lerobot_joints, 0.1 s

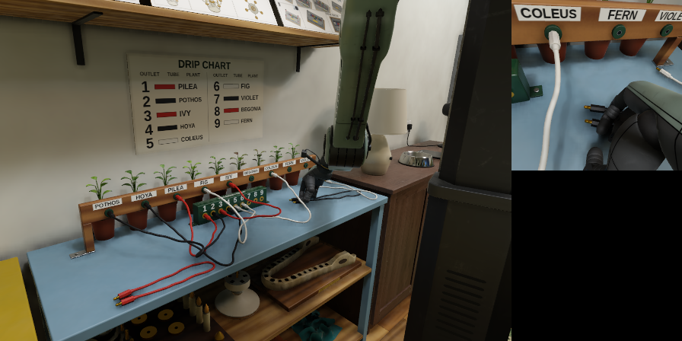R joints 65 24 60 22 -66 -9, 423 -474 797, 12 40 -91, 59 -77 -26, 11, tips 22 35 129, 23 78 131, 8 52 89, -13 48 80. Torso joints 744. Base. Camera -109 573 1263, 56 -78 -28, -81 -59 1
{"j1.pos": 64.6, "j2.pos": 23.8, "j3.pos": 60.2, "j4.pos": 22.3, "j5.pos": -65.9, "j6.pos": -9.3, "grip.pos": 10, "thumb_x.pos": 22.0, "thumb_y.pos": 35.3, "thumb_z.pos": 128.6, "index_x.pos": 23.1, "index_y.pos": 78.4, "index_z.pos": 131.3, "middle_x.pos": 8.3, "middle_y.pos": 52.4, "middle_z.pos": 89.3, "ring_x.pos": -13.3, "ring_y.pos": 48.2, "ring_z.pos": 79.8, "t1.pos": 744.1, "forward.pos": 0.0, "left.pos": 0.0, "turn_left.pos": 0.0}

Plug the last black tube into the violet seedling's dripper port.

{"j1.pos": 64.5, "j2.pos": 24.4, "j3.pos": 58.1, "j4.pos": 22.1, "j5.pos": -66.1, "j6.pos": -9.4, "grip.pos": 11, "thumb_x.pos": 21.7, "thumb_y.pos": 34.8, "thumb_z.pos": 128.9, "index_x.pos": 22.0, "index_y.pos": 80.7, "index_z.pos": 133.3, "middle_x.pos": 8.3, "middle_y.pos": 52.4, "middle_z.pos": 89.5, "ring_x.pos": -13.3, "ring_y.pos": 48.5, "ring_z.pos": 79.8, "t1.pos": 743.5, "forward.pos": 0.0, "left.pos": 0.0, "turn_left.pos": 0.0}
